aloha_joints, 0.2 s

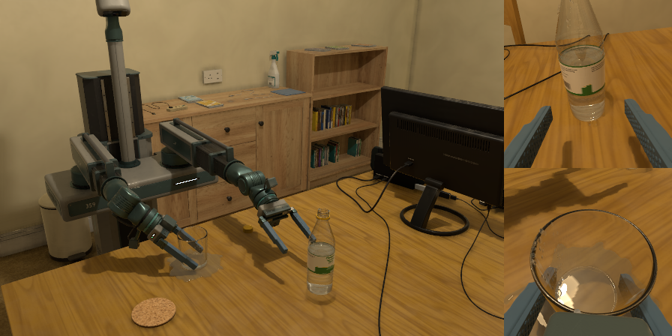R joints 4 40 40 44 -63 -65, 650 -64 23, 50 59 -64, 76 -65 1, 73. L joints -3 95 70 -1 -22 0, 836 133 86, 93 -4 -37, -5 -100 0, 80. Torso joints 436. Camera 1592 -515 671, -77 52 -36, 56 83 -1
[-0.048, 0.095, 0.070, -0.009, -0.382, 0.007, 1.00, 0.070, 0.040, 0.040, 0.772, -1.091, -1.139, 0.91, 0.436]

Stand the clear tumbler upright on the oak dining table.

[-0.046, 0.101, 0.077, -0.004, -0.381, 0.002, 1.00, 0.071, 0.041, 0.041, 0.772, -1.093, -1.138, 1.00, 0.435]
